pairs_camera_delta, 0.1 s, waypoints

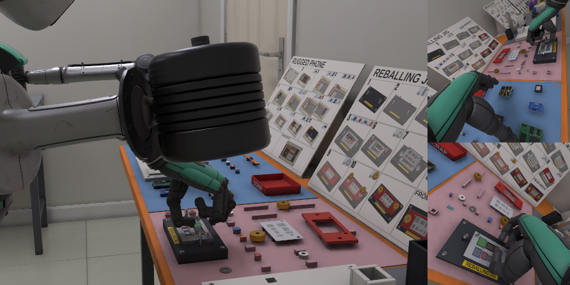R -18 138 814, 3 98 22, 98 -7 18, 10, tips 17 29 106, 18 65 108, 6 43 72, -10 40 65, -22 39 59. L -66 13 1100, 7 99 -8, -79 11 60, 96, tips 15 12 123, 21 -106 124, 4 -106 125, -13 -107 122, -28 -104 102. Base. Camera 335, 0 -98 -21

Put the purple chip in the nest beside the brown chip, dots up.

R: position x=+10 y=-20 z=+47 rotation rx=+0.0 ry=-27.7 rz=-6.0 grip=-1 thumb thumb_x=+0 thumb_y=+0 thumb_z=+0 index index_x=+0 index_y=-1 index_z=+0 middle middle_x=+0 middle_y=+0 middle_z=+1 ring ring_x=+0 ring_y=+0 ring_z=-1 little little_x=+0 little_y=+0 little_z=-1 | L: position x=+0 y=+0 z=+0 rotation rx=-0.1 ry=-0.6 rz=-0.5 | base forward=+1 left=+0 turn_left=+0.0
